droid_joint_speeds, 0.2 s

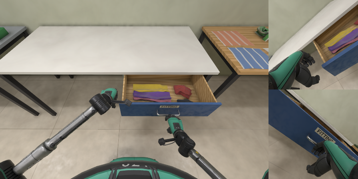R joints -20 30 -25 100 -41 -27 72, 359 -211 667, 29 0 -96, 96 0 29, 45, tips 15 16 124, 21 78 125, 4 76 125, -12 78 122, -28 80 109. L joints 10 31 -40 116 -4 -70 50, 437 111 819, 10 0 -99, -99 0 -10, 44, tips 15 -18 124, 21 -76 125, 4 -77 125, -12 -77 122, -28 -79 110. Torso joints 311. Base. Head 0 49. Camera 103 0 1359, 61 0 -79, 0 -100 0

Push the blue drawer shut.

[0.24, 0.01, -0.09, -0.14, 0.18, -0.02, -0.09, 0.52, 0.000, 0.000, 0.000, 0.000, 0.000, 0.000, -0.002, 0.006, 0.003, 0.000, 0.000, 0.000, 0.000, 0.000, 0.000, 0.00, 0.00, 0.00, 0.00, 0.00, 0.00, 0.00, 0.54, 0.000, 0.000, 0.000, 0.000, 0.000, 0.000, 0.000, 0.000, 0.000, 0.000, 0.000, 0.000, 0.000, 0.000, 0.000, 0.000, 0.000, 0.000, 0.00, 0.00, 0.00]
